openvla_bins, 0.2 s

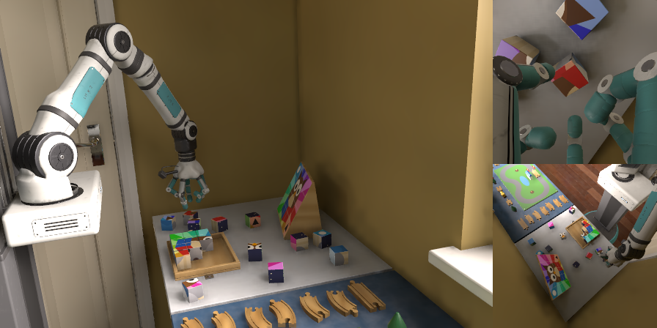R -194 130 1630, 6 96 27, 32 -27 91, 51, tips 0 -47 146, 26 -8 108, 15 22 146, -15 22 147, -25 -8 108. Base. Camera 631, -6 -96 -27

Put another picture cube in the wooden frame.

128 134 129 128 128 128 81 128 128 128 128 128 128 128 128 128 128 128 128 128 128 128 128 128 128
